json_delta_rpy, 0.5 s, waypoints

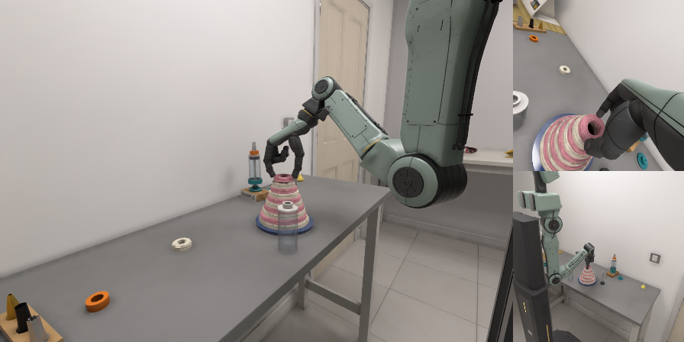R 432 -21 165, 1 1 -100, 85 53 2, 32, tips 19 18 148, 20 86 149, 8 53 81, -13 50 72. Camera -10 541 329, 68 -70 -22, -72 -70 -3

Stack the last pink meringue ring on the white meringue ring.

{"arm": {"position": {"x": 0.0, "y": -0.3, "z": -6.9}, "rotation": {"roll": -0.2, "pitch": 0.1, "yaw": 0.0}, "grip": 0.25, "thumb": {"thumb_x": -0.3, "thumb_y": 1.6, "thumb_z": 0.4}, "index": {"index_x": 0.0, "index_y": 0.1, "index_z": 1.0}, "middle": {"middle_x": 0.0, "middle_y": 0.0, "middle_z": -0.1}, "ring": {"ring_x": 0.0, "ring_y": 0.0, "ring_z": -0.1}}}
